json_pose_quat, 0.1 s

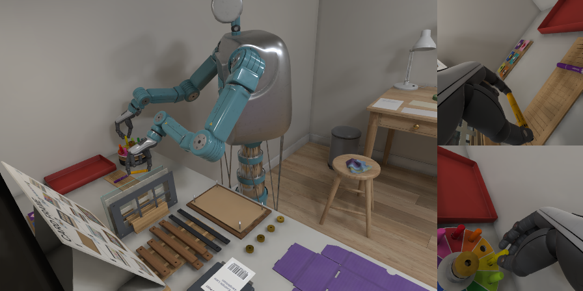R 600 -104 931, 6 1 -100, 98 -17 5, 7, tips 15 36 124, 25 58 125, 6 58 125. L 498 203 907, 15 20 -97, -86 -45 -23, 44, tips 15 -6 125, 15 -86 126, 7 -44 64. Base. Camera 235 1212 1496, -6 -89 -46, -99 11 -8
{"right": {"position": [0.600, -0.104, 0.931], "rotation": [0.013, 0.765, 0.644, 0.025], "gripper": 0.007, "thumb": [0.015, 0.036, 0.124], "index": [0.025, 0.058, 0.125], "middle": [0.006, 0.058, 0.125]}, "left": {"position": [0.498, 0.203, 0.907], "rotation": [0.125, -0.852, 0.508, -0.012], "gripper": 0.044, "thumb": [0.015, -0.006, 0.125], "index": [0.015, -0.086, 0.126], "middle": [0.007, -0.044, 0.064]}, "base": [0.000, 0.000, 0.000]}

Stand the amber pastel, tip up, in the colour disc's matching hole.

{"right": {"position": [0.594, -0.094, 0.957], "rotation": [-0.001, 0.734, 0.678, 0.035], "gripper": 0.025, "thumb": [0.015, 0.027, 0.124], "index": [0.024, 0.067, 0.125], "middle": [0.006, 0.067, 0.125]}, "left": {"position": [0.489, 0.175, 0.943], "rotation": [0.217, -0.769, 0.596, -0.082], "gripper": 0.029, "thumb": [0.015, -0.019, 0.124], "index": [0.015, -0.073, 0.125], "middle": [0.007, -0.045, 0.063]}}
